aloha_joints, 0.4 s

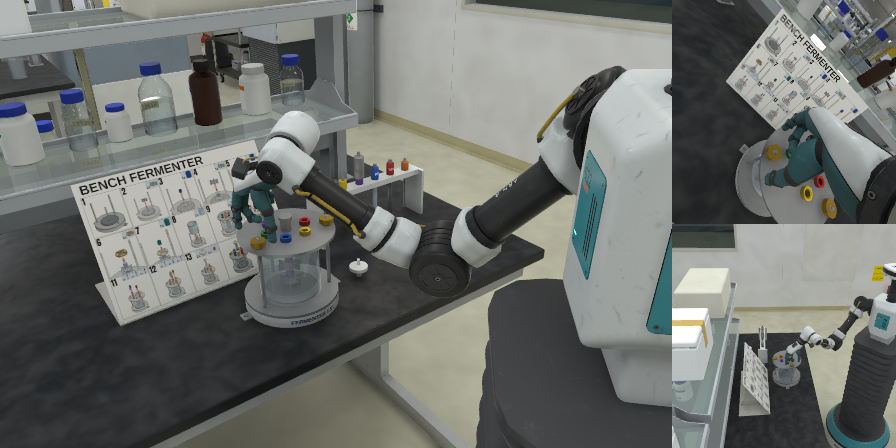R joints 33 12 94 -6 -94 26, 558 -352 211, 0 1 -100, 85 -52 0, 53, tips 15 3 126, 20 93 127, 5 50 104, -10 41 65, -22 39 59. Torso joints 448. Base. Camera 216 544 710, 18 -87 -46, -98 -19 -4
[0.569, 0.206, 1.648, -0.108, -1.641, 0.450, 0.56, 0.015, 0.003, 0.126, 0.020, 0.093, 0.127, 0.005, 0.050, 0.104, -0.010, 0.041, 0.065, -0.022, 0.039, 0.059, 0.448, 0.000, 0.000, 0.000]

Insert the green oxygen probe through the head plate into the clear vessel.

[0.569, 0.207, 1.648, -0.108, -1.640, 0.450, 0.74, 0.015, -0.012, 0.123, 0.015, 0.106, 0.124, 0.006, 0.043, 0.074, -0.010, 0.041, 0.066, -0.021, 0.039, 0.059, 0.448, 0.000, 0.000, 0.000]
